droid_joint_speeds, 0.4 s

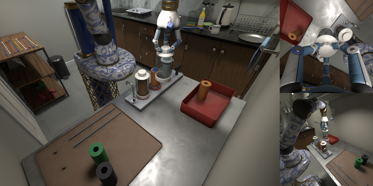R joints 50 42 88 88 -41 91 -150, 501 29 327, -2 1 -100, -99 -13 1, 34, tips 0 -25 145, 21 12 145, -22 12 145. Torso joints 578. Base. Camera 818 -453 582, -53 52 -67, 73 69 -4

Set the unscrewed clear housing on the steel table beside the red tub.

[-0.20, 0.23, -0.47, -0.06, -0.17, -0.32, 0.43, 0.87, 0.000, 0.000, 0.000, 0.000, 0.000, 0.000, -0.001, -0.004, 0.000, 0.000, 0.000, 0.000, 0.000]
